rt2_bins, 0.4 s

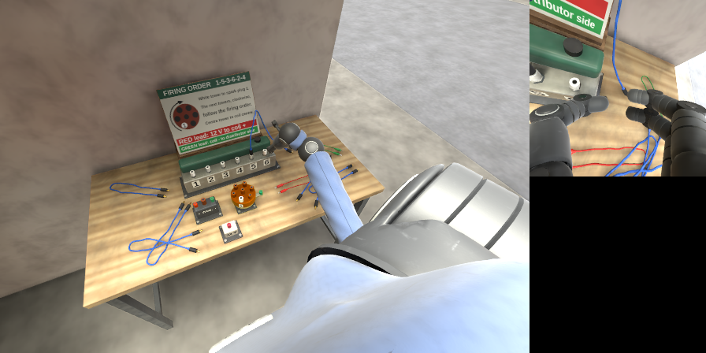R 709 -628 165, 54 -39 -75, -19 -92 35, 26, tips 0 -25 158, 15 23 160, -15 24 160. Base. Head -38 50. Camera 114 -57 900, 51 -40 -77, -62 -78 0

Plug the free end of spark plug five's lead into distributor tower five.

0 146 89 93 146 186 140 211 128 128 128 128 128 128 128 128 128 128 128 128 128 128
